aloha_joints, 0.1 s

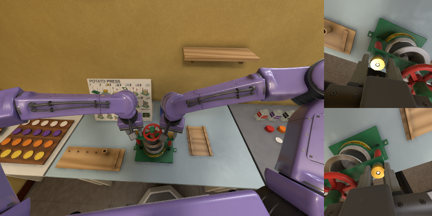R joints 131 31 59 125 -41 -78 120, 365 -76 200, 0 0 -100, -35 -94 0, 27. L joints 124 36 63 121 -43 -86 103, 392 92 200, 0 0 -100, 5 -100 0, 39. Torso joints 756. Base. Head -6 49. Camera 127 -9 670, 66 -7 -75, -11 -99 0
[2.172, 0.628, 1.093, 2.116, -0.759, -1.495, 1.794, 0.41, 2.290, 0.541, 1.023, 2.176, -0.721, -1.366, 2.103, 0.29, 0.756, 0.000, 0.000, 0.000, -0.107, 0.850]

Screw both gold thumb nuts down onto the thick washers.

[2.256, 0.591, 1.013, 2.115, -0.731, -1.417, 2.169, 0.21, 2.384, 0.488, 0.941, 2.179, -0.683, -1.273, 2.468, 0.41, 0.756, 0.000, 0.000, 0.000, -0.105, 0.850]
